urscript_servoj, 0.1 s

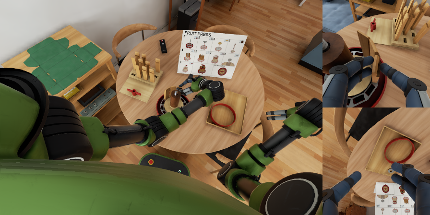R joints 30 7 125 -12 -90 -139, 492 -440 1000, 30 12 -95, -38 93 0, 55, tips 0 -36 145, 12 36 147, -12 35 147. L joints -40 25 72 122 87 17, 565 40 913, -1 75 -66, 100 -2 -3, 11, tips 0 15 145, 12 -13 147, -12 -14 146. Torso joints 635. Base. Camera 92 16 1619, 41 12 -90, 29 -96 0
servoj([0.5190, 0.1255, 2.1844, -0.2017, -1.5711, -2.4331]) # right
rq_move(144) # right
set_thumb([0.000, -0.036, 0.145]) # right
set_index([0.012, 0.036, 0.147]) # right
set_middle([-0.012, 0.035, 0.147]) # right
servoj([-0.6973, 0.4437, 1.2621, 2.1335, 1.5152, 0.3017]) # left
rq_move(233) # left
set_thumb([0.000, 0.015, 0.145]) # left
set_index([0.012, -0.013, 0.147]) # left
set_middle([-0.012, -0.014, 0.146]) # left
set_torso([0.635])
set_base([0.000, 0.000, 0.0000])

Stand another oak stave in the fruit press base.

set_thumb([0.000, -0.037, 0.145]) # right
servoj([-0.6972, 0.4488, 1.3240, 2.1356, 1.5509, 0.2452]) # left
rq_move(228) # left
set_thumb([0.000, 0.016, 0.146]) # left
set_index([0.012, -0.015, 0.147]) # left
set_base([0.000, 0.000, 0.0004])
